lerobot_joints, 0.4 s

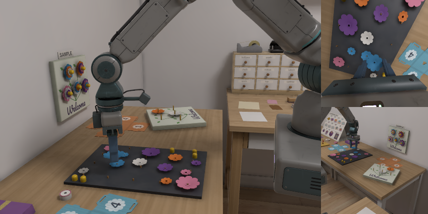R joints -27 43 0 91 0 45 -7, 564 261 861, 1 1 -100, -57 82 0, 45. Torso joints 502. Base. Camera 199 814 1175, 37 -89 -28, -93 -38 -2
{"j1.pos": -27.5, "j2.pos": 43.4, "j3.pos": -0.2, "j4.pos": 91.0, "j5.pos": 0.3, "j6.pos": 45.0, "j7.pos": -7.3, "grip.pos": 41, "t1.pos": 501.5, "forward.pos": 0.0, "left.pos": 0.0, "turn_left.pos": 0.0}

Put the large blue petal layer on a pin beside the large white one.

{"j1.pos": -18.3, "j2.pos": 38.1, "j3.pos": -1.9, "j4.pos": 98.6, "j5.pos": 1.6, "j6.pos": 42.8, "j7.pos": -10.9, "grip.pos": 41, "t1.pos": 501.5, "forward.pos": 0.0, "left.pos": 0.0, "turn_left.pos": 0.0}
